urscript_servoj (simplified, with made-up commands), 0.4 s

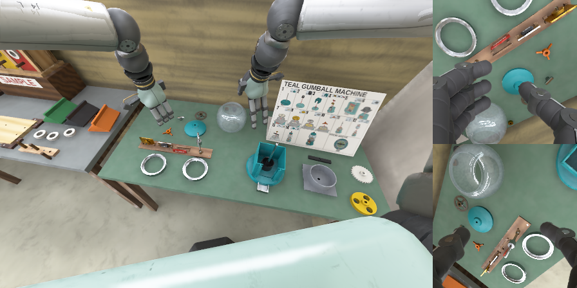R joints 125 40 -119 109 -67 5 -37, 590 -207 336, 34 2 -94, -91 -25 -34, 78, tips 0 -49 145, 23 102 129, 0 47 147, -23 102 129. L joints 123 18 -128 90 -59 25 13, 612 118 302, 12 -3 -99, 84 53 9, 30, tips 0 25 145, 23 -23 147, 0 -23 146, -23 -23 146. Torso joints 727. Base. Camera 126 -13 726, 59 -10 -80, -17 -99 0
right: servoj([2.1857, 0.6931, -2.0767, 1.9078, -1.1682, 0.0889, -0.6403])
right: rq_move(97)
right: set_thumb([0.000, -0.049, 0.145])
right: set_index([0.023, 0.102, 0.129])
right: set_middle([0.000, 0.047, 0.147])
right: set_ring([-0.023, 0.102, 0.129])
left: servoj([2.1429, 0.3104, -2.2256, 1.5639, -1.0309, 0.4379, 0.2299])
left: rq_move(195)
left: set_thumb([0.000, 0.025, 0.145])
left: set_index([0.023, -0.023, 0.147])
left: set_middle([0.000, -0.023, 0.146])
left: set_ring([-0.023, -0.023, 0.146])
set_torso([0.727])
set_base([0.000, 0.000, 0.0000])

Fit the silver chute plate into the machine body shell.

right: servoj([2.1860, 0.6926, -2.0765, 1.9066, -1.1685, 0.0899, -0.6407])
right: rq_move(96)
right: set_thumb([0.000, -0.048, 0.145])
right: set_middle([0.000, 0.048, 0.147])
left: servoj([2.0525, 0.3293, -2.2159, 1.5211, -1.0262, 0.3657, 0.0355])
left: set_middle([0.000, -0.023, 0.147])
left: set_ring([-0.023, -0.023, 0.147])
set_base([0.000, 0.000, 0.0005])
